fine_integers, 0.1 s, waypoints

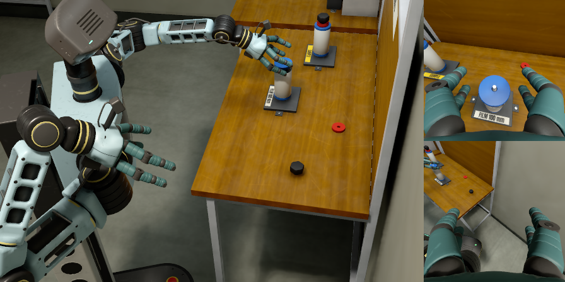R 182 -282 447, 77 15 -62, 27 -96 11, 112, tips 19 -66 131, 19 66 131, -19 66 131, -19 -66 131. L 624 349 168, 83 -20 -51, -23 -97 0, 91, tips 19 53 131, 19 -54 131, -19 -53 132, -19 53 132. Base. Camera 220 -1033 1156, 8 73 -68, 98 -17 -7
18198,-28189,44737,-27677,-4542,-13677,11170,1859,-6584,13116,1857,6568,13122,-1857,6568,13122,-1857,-6568,13122,62447,34902,16821,26172,-3100,14852,9080,1859,5333,13087,1857,-5368,13110,-1857,-5290,13164,-1857,5346,13170,0,0,0

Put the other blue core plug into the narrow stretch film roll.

18215,-28220,44727,-27670,-4540,-13687,11170,1859,-6583,13116,1857,6567,13123,-1857,6567,13123,-1857,-6567,13123,62545,34856,18374,26149,-3219,14828,6937,1859,3959,13089,1857,-4069,13111,-1857,-3909,13090,-1857,4053,13097,4,10,-1
